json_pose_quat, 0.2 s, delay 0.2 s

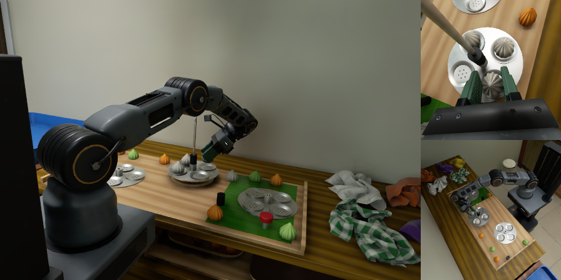R 586 -86 99, -30 64 -71, 91 42 0, 36. Base. Camera -344 -404 466, 91 30 -30, 33 -94 7
{"arm": {"position": [0.586, -0.086, 0.099], "rotation": [0.324, -0.496, -0.779, -0.203], "gripper": 0.036}, "base": [0.000, 0.000, 0.000]}

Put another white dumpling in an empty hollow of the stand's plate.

{"arm": {"position": [0.586, -0.086, 0.085], "gripper": 0.035}}
